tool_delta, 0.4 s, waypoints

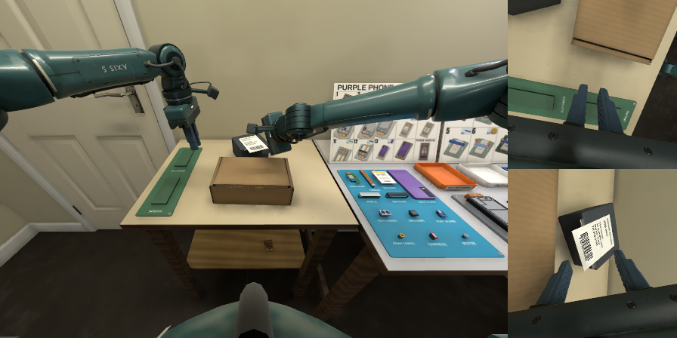R 32 276 506, -33 62 71, -26 -78 56, 60. L -173 249 441, 9 100 0, -1 0 -100, 15. Base. Head 0 38. Camera 400, 0 61 79, 100 0 0

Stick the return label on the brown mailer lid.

R501500543 L500500500 B500500500
